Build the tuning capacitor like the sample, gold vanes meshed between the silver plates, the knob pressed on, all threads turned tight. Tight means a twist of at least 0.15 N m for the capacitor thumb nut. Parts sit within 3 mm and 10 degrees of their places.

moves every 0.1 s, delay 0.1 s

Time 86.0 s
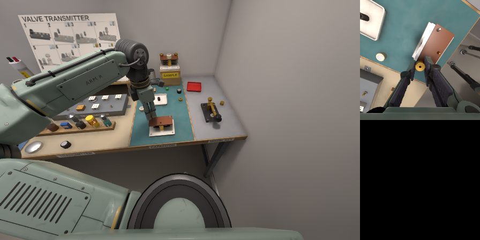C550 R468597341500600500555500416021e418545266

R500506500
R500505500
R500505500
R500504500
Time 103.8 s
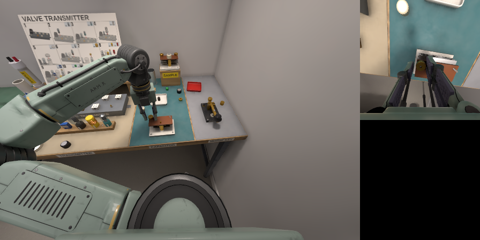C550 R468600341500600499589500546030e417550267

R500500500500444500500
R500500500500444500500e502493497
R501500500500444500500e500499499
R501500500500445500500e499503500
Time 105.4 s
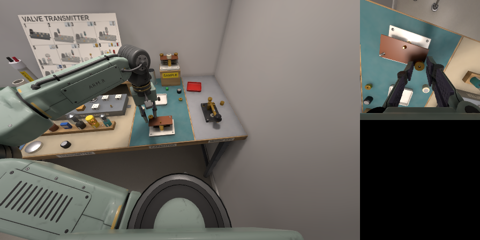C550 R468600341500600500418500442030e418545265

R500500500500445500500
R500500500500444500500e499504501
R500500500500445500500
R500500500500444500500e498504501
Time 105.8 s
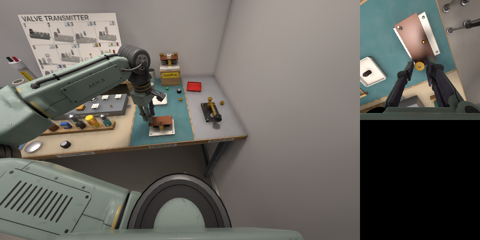C550 R468600341500600500485500401030e418544265

R499500500500446500500
R500500500500455500500
R500500500500470500470
R500499500500494500500
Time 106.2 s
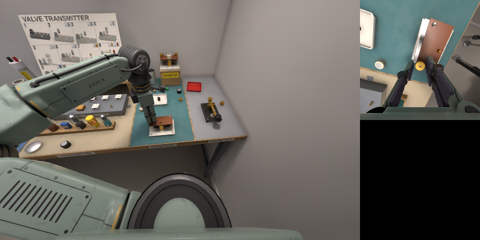C550 R468600341500600500548500412030e419542265

R500500500500518500500
R500500500500537500500
R501500500500550500500
R501500500500555500500e494522506
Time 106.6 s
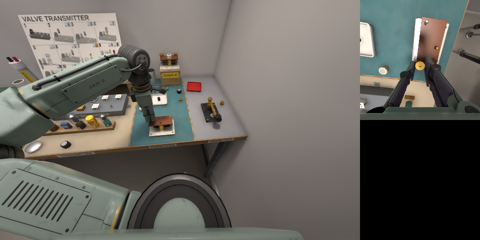C550 R468600341499600500504500400021e417549267

R501500499500557500500
R501500499500556500500e496519505
R500500499500555500500e499504500
R500500499499555500500e499502500
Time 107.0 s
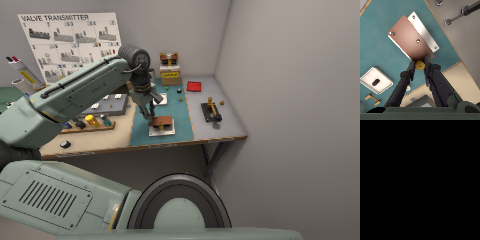C550 R468600341499600501429500430021e416554269

R500500498499555500500e499501499
R500500498499556500500e500500500
R500500498499555500500e499501499
R499500498499556500500e500498498
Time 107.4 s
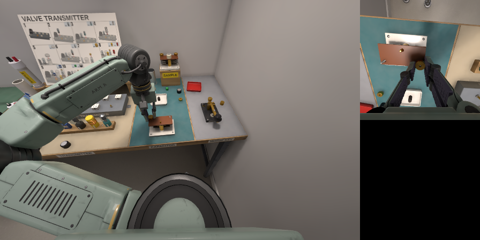C550 R468600341500600501400500503021e416556269

R499500498499556500500e499502499
R499500498500556500500e500498498
R498500498500555501500e500500499
R498500498500555501500e501497499
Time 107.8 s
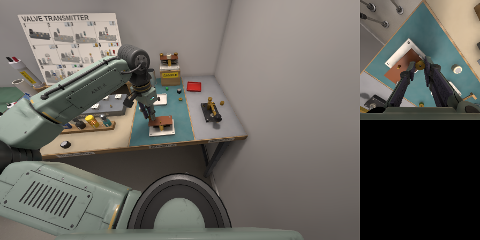C550 R468600341501600501434500575021e416556269

R498500498499556501500e500499500
R498500499500556501500e500502501
R497500499500556501500e500498498
R497500499500556501500e500501500
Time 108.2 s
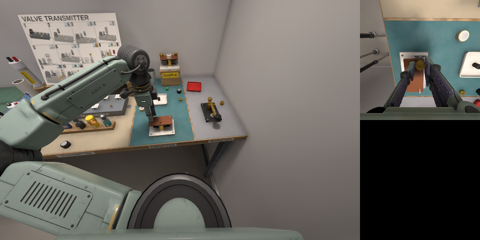C550 R468600341501600500510500600021e416556269

R497500500500556501500e500497499
R497500500500554501500e500500500
R498500500501555501500e500498498
R498500501501555501500e500499499
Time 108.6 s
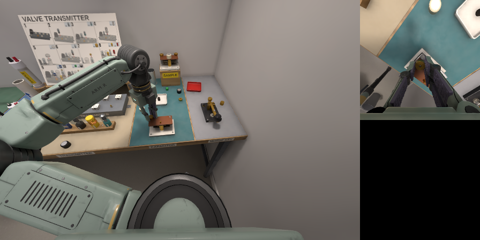C550 R468600341501600500579500562021e416556269

R498500501500557500500e499502500
R498500501500556500500e500498499
R499500501500554500500e500501501
R499500501501544500500
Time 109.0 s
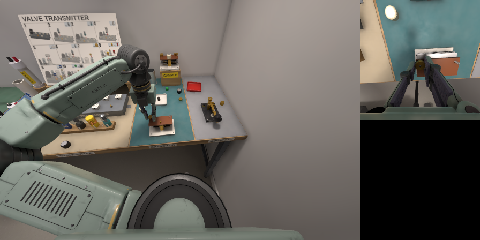C550 R468600341500600499599500485021e416556269

R499500501501532500500e499509503
R499500501501518500500
hold
hold
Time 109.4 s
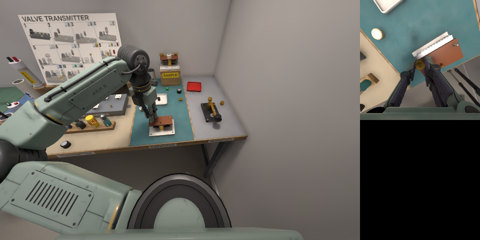C550 R468600341500600500590500456021e415559270

hold
R500500501500488500510
R500500501500475500509
R500500501500461500500e502485494
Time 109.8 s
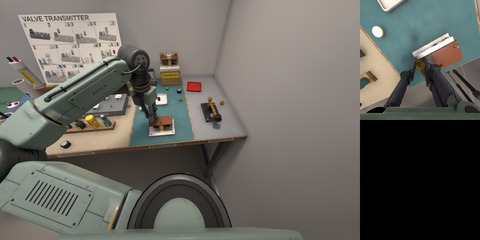C550 R468600341500600500596500471025e415558270

R499500499500451500500
R500500499500445500500e504478491
R500500500500445500500
R500500500500445500500e506477493
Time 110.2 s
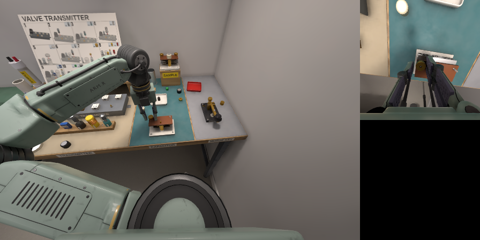C550 R468600341500600500590500544030e417549267

R500500500500445500500e503487495
R500500500500445500500e502494498
R500500500500446500500e500501500
R500500500500446500500e500500500
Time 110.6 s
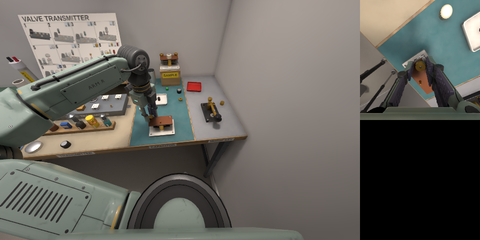C550 R468600341500600500529500596030e418546265

R501500500500446500500e499502501
R500500500500445500500e500500500
R500500500500445500500e500502501
R500500500500445500500e500500500
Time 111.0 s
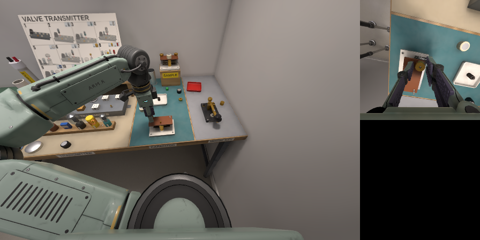C550 R468600341500600500451500587030e418546265

R500500500500445500500
R500500500500446500500e501498500
R500500500500446500500e500501500
R500500501500445500500e499504502
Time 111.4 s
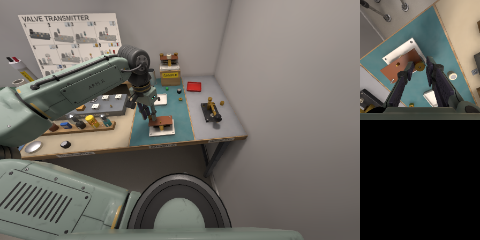C550 R468600341500600500403500525030e418545265

R500500500500445500500
R500500500500445500500e499502501
R500500500500446500500
R500500501500446499500e499503501
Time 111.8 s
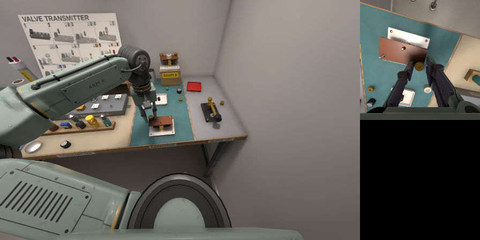C550 R468601341500600500414500448030e418545266

R500500500500444500500e500501500
R500500500500446500500e499504501
R500500500500447500500
R500500500500456500500e499503501
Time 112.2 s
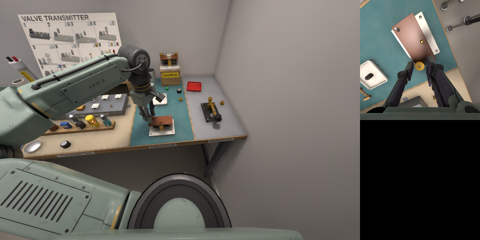C550 R468600341500600500478500402030e418545266

R500500500500470500470e498506502
R500500500500495500500
R500500500500518500500
R500500500500538500500
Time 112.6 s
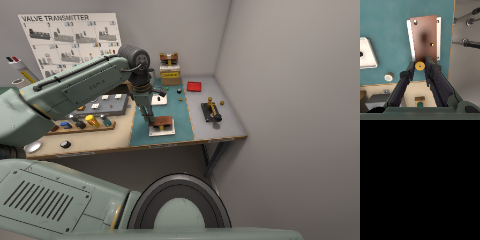C550 R468600341500600500491500400022e417548267

R500500499500551500500
R500500499500555500500e496520506
R500500499500556500500e499506502
R500500499500557500500e500501500
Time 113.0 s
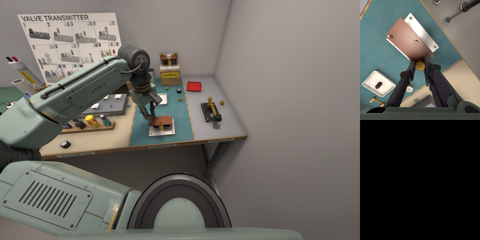C550 R468600341500600500423500436021e416555269

R499500499500556500500e499503500
R499500499500556500500e500499499
R499500499500556501500e500498499
R499500499500557501500e501496498
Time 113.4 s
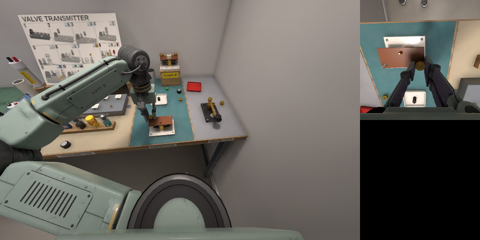C550 R468601341500600501401500513021e416556269

R499500499500557501500e500501500
R499500499500557501500e501496499
R499500499500554501500e500500500
R498500499500544501500
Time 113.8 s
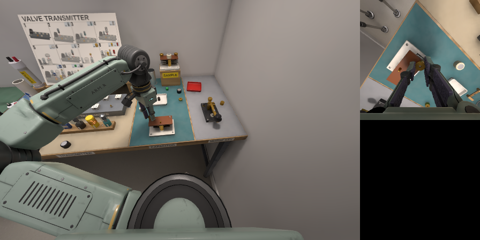C550 R468600341500600501442500581021e416555268

R499500499500534500500e500501500
R499500500500527500500e502489497
R499500500500525500500
R499500500500520501500
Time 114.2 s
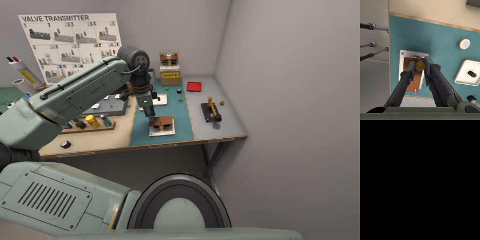C550 R468601341501600500482500598021e415555268

R500500500500498500500
hold
hold
hold
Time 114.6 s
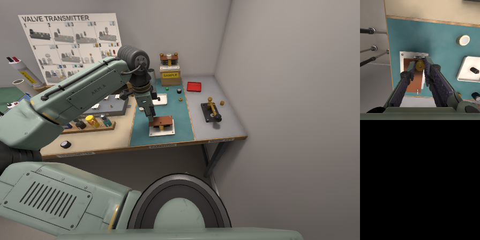C550 R468601341501600500481500598020e415556268

hold
R500500500500502500500
R500500500500506500500
R500500500500508500500e500500500
R500500500500507500500
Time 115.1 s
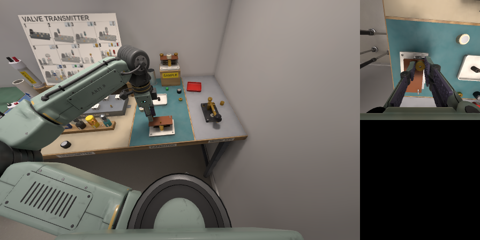C550 R468601341501600500486500599021e415556269

R500500500500505500500
hold
hold
R500500500500501500510
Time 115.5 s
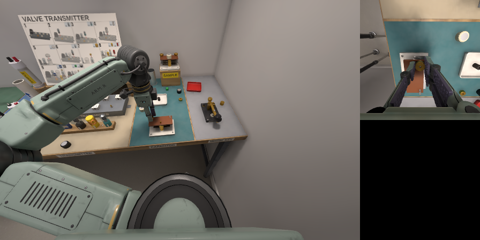C550 R468601341501600500490500599020e415556269

hold
hold
hold
hold
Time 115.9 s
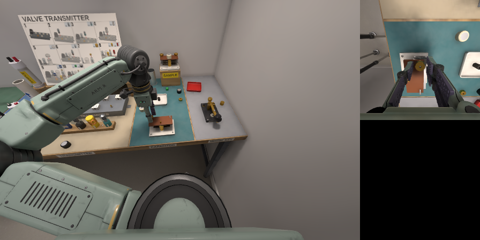C550 R468601341501600500490500600031e415556269

hold
R500491500
R502482502501500500519
R509476512505498502500
R518476522510497503500e509481514
